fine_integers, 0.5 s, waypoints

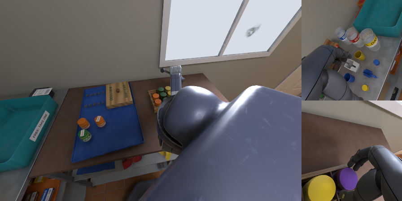R 301 -752 84, 0 0 -100, 6 -100 0, 51, tips 16 13 125, 24 79 125, 6 79 125, -10 43 56, -22 42 51. L 429 355 347, 0 0 -100, -99 -15 0, 96, tips 15 12 123, 21 -106 124, 4 -106 125, -13 -107 122, -28 -104 102. Base. Head -56 47. Camera 77 -66 663, 38 -56 -73, -83 -56 0
30136,-75155,8409,31371,940,15,5116,1565,1291,12456,2412,7900,12520,625,7914,12542,-975,4317,5605,-2217,4165,5087,42912,35484,34651,23776,-20526,-12,9600,1505,1199,12309,2111,-10567,12423,400,-10620,12530,-1255,-10690,12154,-2815,-10437,10222,0,0,0,-9750,8236

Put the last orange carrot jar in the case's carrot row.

32834,-70214,12930,31333,2592,-43,5494,1535,1189,12456,2410,8207,12518,622,8210,12543,-967,4172,6339,-2082,3867,5850,42909,35448,34664,23719,-20558,-7,9600,1505,1199,12309,2111,-10567,12423,400,-10620,12530,-1255,-10690,12154,-2815,-10437,10222,-57,9,1,-9750,8236
